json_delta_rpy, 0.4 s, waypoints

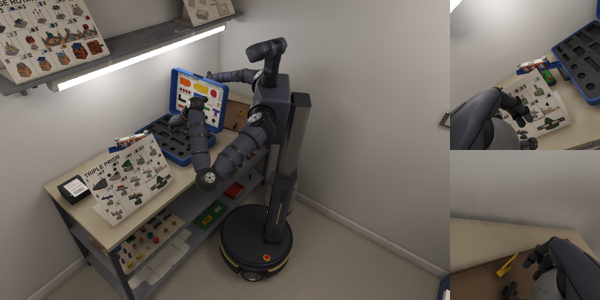R 376 -747 87, 5 -22 -97, -89 -44 5, 30, tips 15 16 124, 16 78 125, 6 43 74, -10 40 66, -21 39 60. L 437 202 389, -1 0 -100, -94 34 1, 21, tips 15 -29 125, 24 -65 125, 7 -65 125, -10 -41 66, -21 -39 60. Base. Camera 94 1244 1192, 10 -76 -64, -99 -14 2

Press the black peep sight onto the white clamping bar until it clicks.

{"right": {"position": {"x": -1.0, "y": -0.1, "z": -17.7}, "rotation": {"roll": -0.7, "pitch": -3.8, "yaw": -2.2}, "thumb": {"thumb_x": 0.1, "thumb_y": -0.2, "thumb_z": 0.0}, "index": {"index_x": 0.0, "index_y": 0.2, "index_z": 0.0}, "middle": {"middle_x": 0.0, "middle_y": 0.0, "middle_z": 0.3}, "ring": {"ring_x": 0.0, "ring_y": 0.0, "ring_z": -0.2}, "little": {"little_x": 0.5, "little_y": 0.2, "little_z": -0.3}}, "left": {"position": {"x": -0.1, "y": 0.2, "z": 0.0}, "rotation": {"roll": 0.0, "pitch": 0.0, "yaw": 0.3}, "grip": 0.23, "thumb": {"thumb_x": -0.1, "thumb_y": 0.5, "thumb_z": 0.2}, "index": {"index_x": 0.1, "index_y": -0.4, "index_z": -0.5}, "middle": {"middle_x": 0.0, "middle_y": 0.1, "middle_z": -0.1}, "little": {"little_x": -0.6, "little_y": -0.1, "little_z": -0.5}}, "base": {"forward": -0.1, "left": 0.0, "turn_left": 0.0}}
